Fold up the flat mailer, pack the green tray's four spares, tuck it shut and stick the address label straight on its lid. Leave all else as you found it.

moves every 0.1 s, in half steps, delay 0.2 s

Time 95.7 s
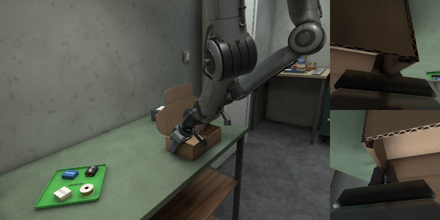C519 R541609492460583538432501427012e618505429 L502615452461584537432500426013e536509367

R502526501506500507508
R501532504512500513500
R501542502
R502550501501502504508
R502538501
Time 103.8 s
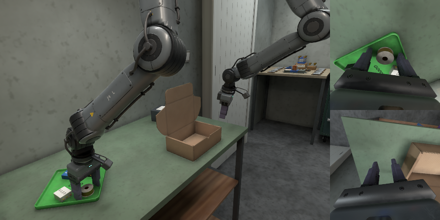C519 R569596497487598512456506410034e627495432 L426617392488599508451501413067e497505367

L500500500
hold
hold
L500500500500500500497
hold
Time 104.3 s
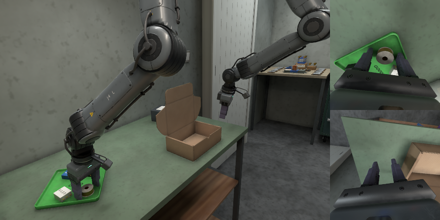C519 R569596497487598512456506410034e627495432 L426617392488599508450501413064e497504367

L500500500500500500497
hold
L500500500500500500497
hold
L500500500500500500497
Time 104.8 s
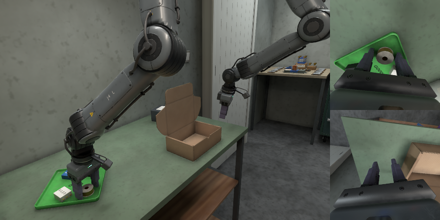C519 R569596497487598512456506410034e627495432 L426617392488599508450501413055e497504367

hold
L500500500500500500497
hold
L500500500500500500497
hold
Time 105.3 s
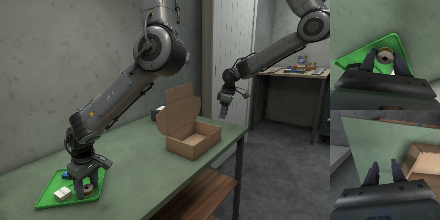C519 R569596497487598512456506410034e627495432 L426617392488599508450501413049e497504367

L500500500500500500497
hold
L500500500500500500497
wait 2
L500498500
L500488500
L500474500
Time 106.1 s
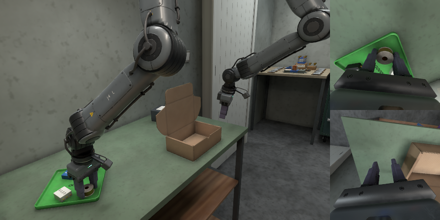C519 R569596497487598512456506410034e627495432 L426617392488599508450501413044e497504367

L499456498
L500444500
L500462500
hold
L500500500
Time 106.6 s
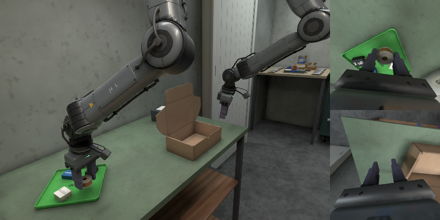C519 R569596497487598512456506410034e627495432 L426607392488599508450500413044e502503364

hold
hold
Le486492477
Le467482453
Le457476445
Le451474449
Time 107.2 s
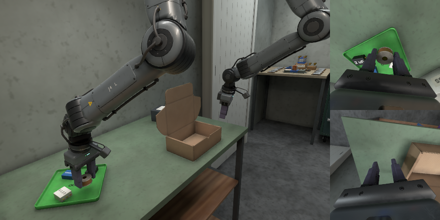C519 R569596497487598512456506410034e627495432 L427606393488599508450501413044e501502362

Le448472452
L498498501e445470457
Le442468462
Le437468467
Le437466471
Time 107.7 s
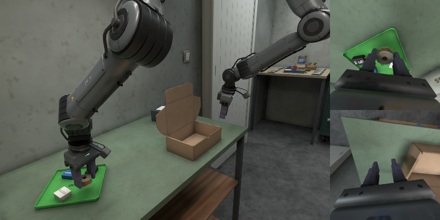C519 R569596497487598512456506410034e627495432 L426606392488599507450500413044e488495348

Le436466478
Le434466484
Le433466491
Le435466497
L505494503e442468499
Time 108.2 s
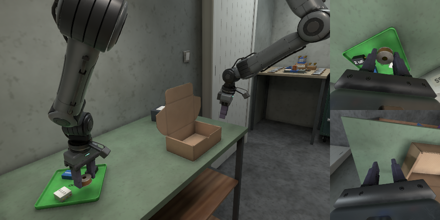C519 R569596497487598512456506410034e627495432 L426606392488599508450500413044e470486341

L534474518500504500500e468470488
L567454536500508500500e496472476
L587456545500512500500e511484478
L589466549500512500500e517498487
L590480551500510500500e522510498
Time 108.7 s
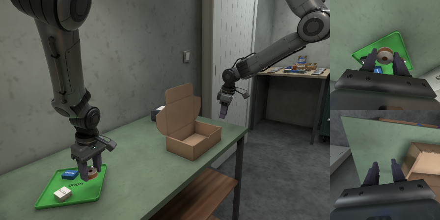C519 R569596497487598512456506410034e627495432 L434601396488599508448500415044e459477338

L592490550500510500500
L592494552502512499500
L594496551502512499500
L594496551500510500500
L595496553500510500500
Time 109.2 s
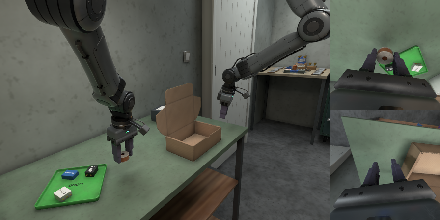C519 R569596497487598512456506410034e627495432 L460595410489599509439501421044e465480338

L592496556500508500500e519538534
L588496557500506500500
L587496562
L587496562
L583496565
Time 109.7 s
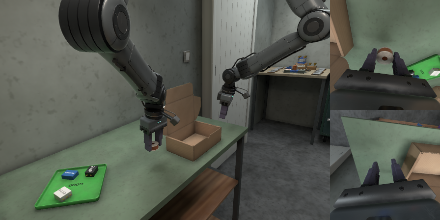C519 R569596497487598512456506410034e627495432 L485594425490599510432500426044e472491346

L581496570
L576496575
L569498581
L560498587e529534592
L555498591
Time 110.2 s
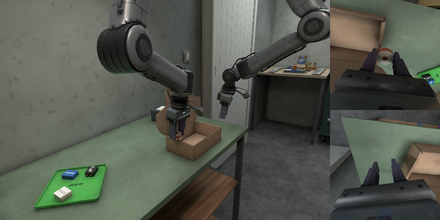C519 R569596497487598512456506410034e627495432 L509594444490599510432501427044e480503365

L551500592
L553504591
L547524583
L539550570
L523572541
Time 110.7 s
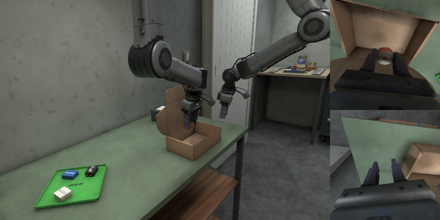C519 R569596497487598512456506410034e627495432 L524594469490599510432500427044e492510390

L508584514e533492547
L499576498e519494539
L498556499500500500514
L499530498
L499508498
